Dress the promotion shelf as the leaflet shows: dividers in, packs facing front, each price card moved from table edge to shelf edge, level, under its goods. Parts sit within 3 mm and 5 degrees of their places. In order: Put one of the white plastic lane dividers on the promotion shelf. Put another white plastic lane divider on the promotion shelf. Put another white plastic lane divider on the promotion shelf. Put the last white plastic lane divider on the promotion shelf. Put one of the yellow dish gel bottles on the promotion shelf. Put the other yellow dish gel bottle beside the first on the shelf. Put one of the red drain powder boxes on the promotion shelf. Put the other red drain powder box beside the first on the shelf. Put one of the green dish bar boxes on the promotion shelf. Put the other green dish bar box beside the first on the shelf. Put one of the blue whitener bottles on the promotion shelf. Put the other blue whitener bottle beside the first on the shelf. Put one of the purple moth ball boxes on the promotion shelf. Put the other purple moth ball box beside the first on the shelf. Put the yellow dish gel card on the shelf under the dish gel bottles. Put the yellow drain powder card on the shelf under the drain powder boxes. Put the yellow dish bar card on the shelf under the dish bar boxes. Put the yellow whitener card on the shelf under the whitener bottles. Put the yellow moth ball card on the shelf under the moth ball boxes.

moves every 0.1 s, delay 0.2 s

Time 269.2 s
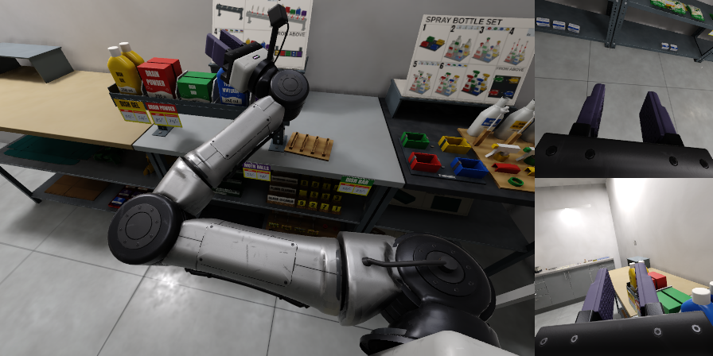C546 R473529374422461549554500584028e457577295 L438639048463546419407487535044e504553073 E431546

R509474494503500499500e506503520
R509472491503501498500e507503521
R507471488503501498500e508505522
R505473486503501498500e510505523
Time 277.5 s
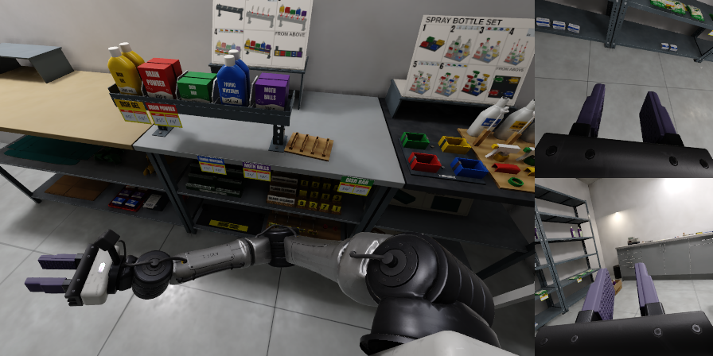C546 R399599288409460486484502599028e513646322 L438639048463546419407487535044e504553073 E431546

R532541550495503501500e541526469
R539544551496505501500e543522469
R547546551497506501500e545519468
R555549549498507500500e546516468
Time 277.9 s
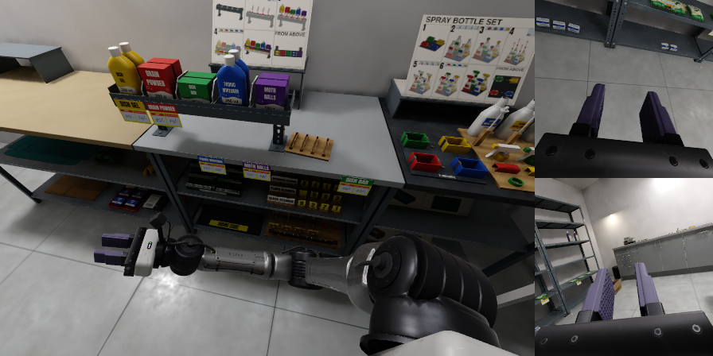C546 R410615308409459491486510599028e530658310 L438639048463546419407487535044e504553073 E431546

R563549547499508499500e547511467
R570548543501509499500e547507468
R576546539502509499500e546503468
R581543535503509499500e545500469
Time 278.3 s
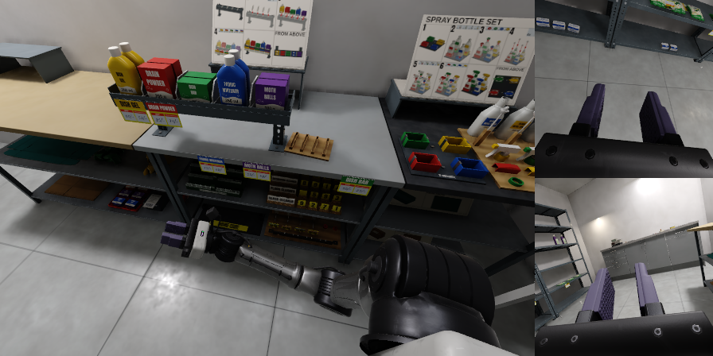C546 R433635329409459501496513599028e550665297 L438639048463546419407487535044e504553073 E431546

R585538530505509498500e544496470
R588533525506510497500e543493471
R590527519506509496500e541490471
R590521513507508496500e539488473
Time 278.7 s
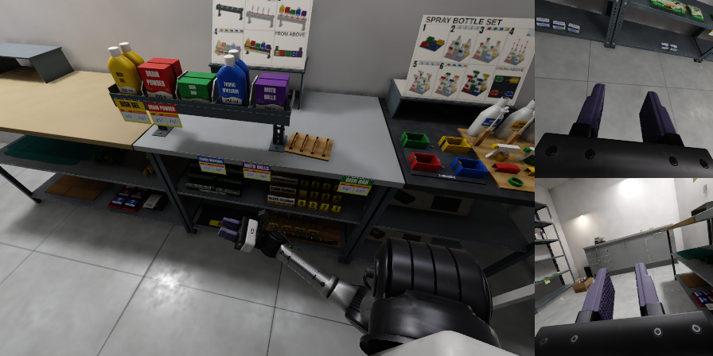C546 R467654345409461511509507599028e570665285 L438639048463546419407487535044e504553073 E431546

R588516508508508496500e537486474
R586510504508507495500e535484476
R582505499507505495500e533482477
R575502494505503496500e530481480
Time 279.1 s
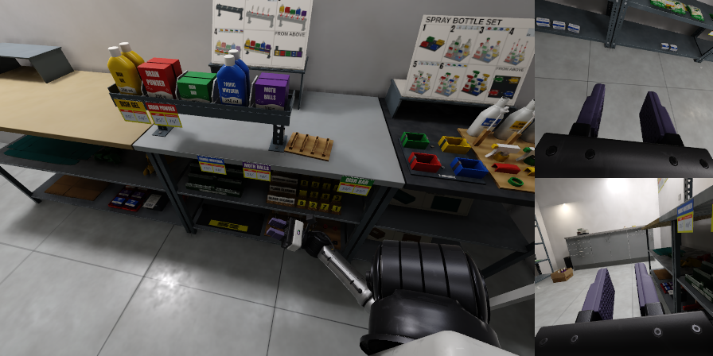C546 R501662351408465518520497598028e588659273 L438639048463546419407487535044e504553073 E431546

R566501490501501497500e527481482
R556499488498500498500
R548498487497499500500
R540498486496497501500
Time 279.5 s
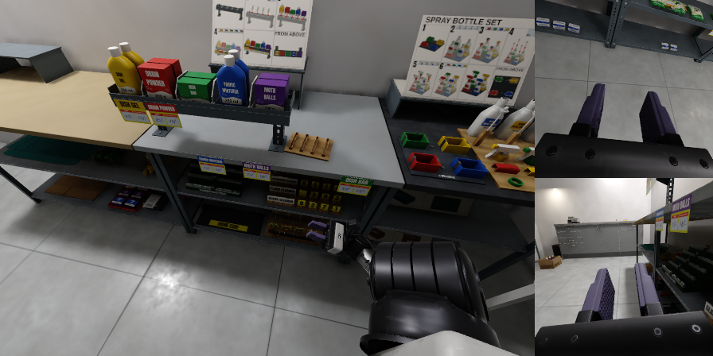C546 R536665349407470521526487596028e601651264 L438639048463546419407487535044e504553073 E431546

R534498487495497501500
R530497489494497501500
R525497490495498501500
R520497492496498500500
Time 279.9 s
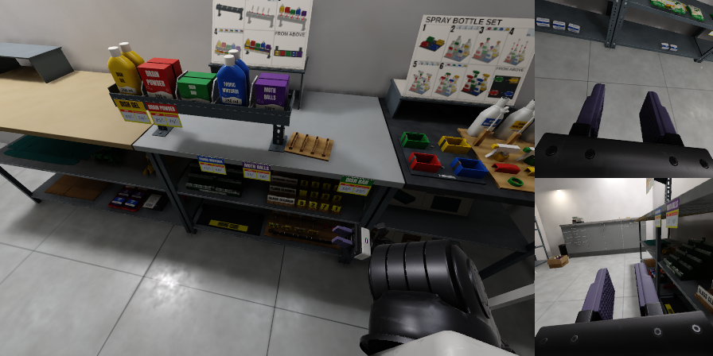C546 R558664343406472521523493597028e610643260 L438639048463546419407487535044e504553073 E431546

R516497494497499500500
R511498496498499501500
R506499497
R502499499
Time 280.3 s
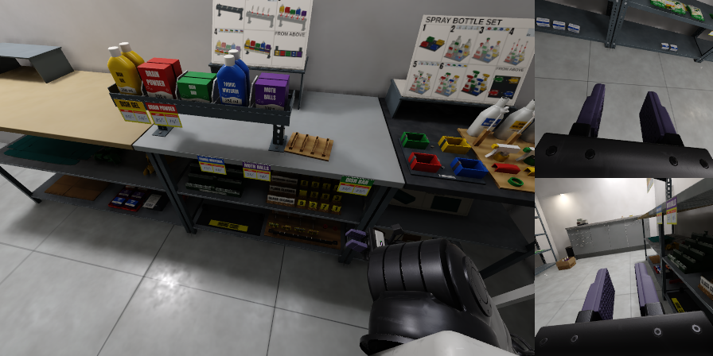C546 R567662340406473520521499598028e615638257 L438639048463546419407487535044e504553073 E431546

hold
R500500500
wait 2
R500499505
R502498512
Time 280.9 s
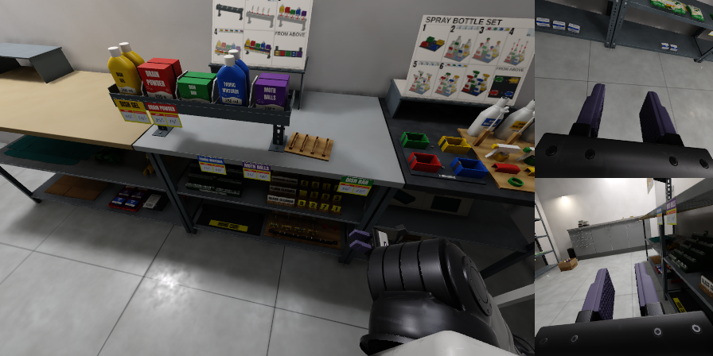C546 R569662339406472520520500598028e616638257 L438639048463546419407487535044e504553073 E431546

R505498523
R507500534e500506530
R508501543e498507539
R509501547e498505545
